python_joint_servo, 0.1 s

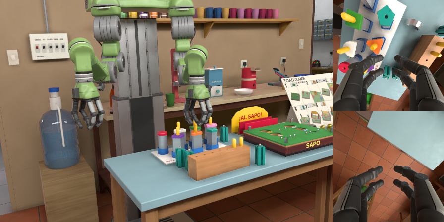R joints 29 -22 88 49 117 151 55, 428 -394 998, 0 0 -100, 84 54 0, 23, tips 18 -19 146, 18 20 147, -18 19 147, -18 -20 147. L joints -23 -3 59 58 117 151 -19, 489 21 958, 0 0 -100, 94 35 0, 24, tips 18 20 147, 18 -20 147, -18 -20 147, -18 20 147. Torso joints 767. Base. Camera 1460 -588 1236, -88 43 -20, 45 89 -5
right.servo_j([0.514, -0.393, 1.530, 0.854, 2.044, 2.640, 0.959])
right.gripper.move(0.023)
right.move_thumb(0.018, -0.019, 0.146)
right.move_index(0.018, 0.020, 0.147)
right.move_middle(-0.018, 0.019, 0.147)
right.move_ring(-0.018, -0.020, 0.147)
left.servo_j([-0.406, -0.057, 1.032, 1.011, 2.048, 2.636, -0.329])
left.gripper.move(0.024)
left.move_thumb(0.018, 0.020, 0.147)
left.move_index(0.018, -0.020, 0.147)
left.move_middle(-0.018, -0.020, 0.147)
left.move_ring(-0.018, 0.020, 0.147)
torso.move(0.767)
base.move(0.000, 0.000, 0.000)

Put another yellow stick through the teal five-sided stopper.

right.servo_j([0.514, -0.393, 1.531, 0.853, 2.043, 2.641, 0.958])
right.gripper.move(0.024)
right.move_middle(-0.018, 0.020, 0.147)
left.servo_j([-0.336, 0.136, 0.873, 0.939, 2.136, 2.523, -0.309])
left.move_thumb(0.018, 0.020, 0.146)
